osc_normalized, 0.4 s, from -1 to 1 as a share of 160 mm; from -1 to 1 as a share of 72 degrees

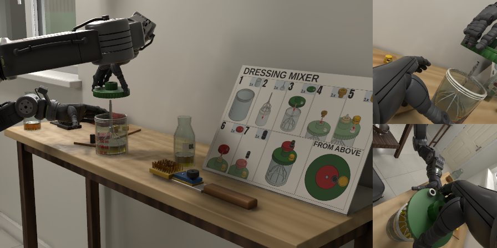R 533 -53 185, 1 0 -100, -34 94 0, 81, tips 14 -16 101, 18 94 102, 3 94 103, -10 91 102, -24 86 87. L 520 22 87, 21 -90 -37, -98 -17 -13, 81, tips 13 25 95, 18 -103 96, 3 -104 97, -11 -104 93, -24 -100 75. Base. Camera -256 -1255 394, 65 73 -21, 74 -67 1

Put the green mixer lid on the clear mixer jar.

[-0.001, 0.001, -0.006, 0.000, 0.000, 0.000, -1.00, -0.011, -0.003, 0.002, 0.000, 0.000, 0.000, 0.000, 0.000, 0.000, 0.000, 0.000, 0.000, 0.000, 0.000, 0.000, 0.000, 0.000, 0.000, 0.000, 0.000, 0.000, -1.00, 0.000, 0.000, 0.000, 0.000, 0.000, 0.000, 0.000, 0.000, 0.000, 0.000, 0.000, 0.000, 0.000, 0.000, 0.000, 0.000, 0.000, 0.000]
